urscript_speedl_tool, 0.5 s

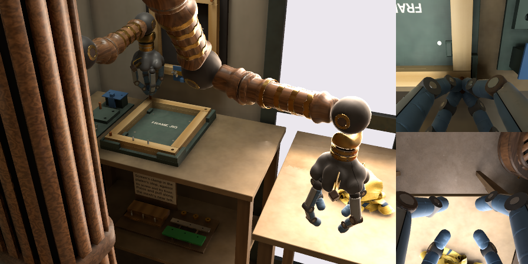R 323 758 840, 0 100 0, -38 0 93, 65, tips 0 -42 179, 42 0 179, 0 42 179, -42 0 179. L -205 815 1660, 0 100 1, -93 1 -38, 3, tips 0 11 178, 10 0 178, 0 -11 178, -12 0 178. Base. Camera 895, -1 52 85, 100 1 0

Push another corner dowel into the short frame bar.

speedl(in_tool([0.000, 0.001, 0.000, 0.00, 0.00, 0.00]), a=5) # right
rq_move(170) # right
set_thumb([0.000, 0.000, 0.000]) # right
set_index([0.000, 0.000, 0.000]) # right
set_middle([0.000, 0.000, 0.000]) # right
set_ring([0.000, 0.000, 0.000]) # right
speedl(in_tool([-0.002, 0.001, -0.030, 0.00, 0.00, 0.00]), a=5) # left
rq_move(243) # left
set_thumb([0.003, 0.045, 0.025]) # left
set_index([0.056, -0.002, 0.034]) # left
set_middle([0.006, -0.061, 0.037]) # left
set_ring([-0.068, -0.003, 0.045]) # left
set_base([0.000, 0.000, 0.000])
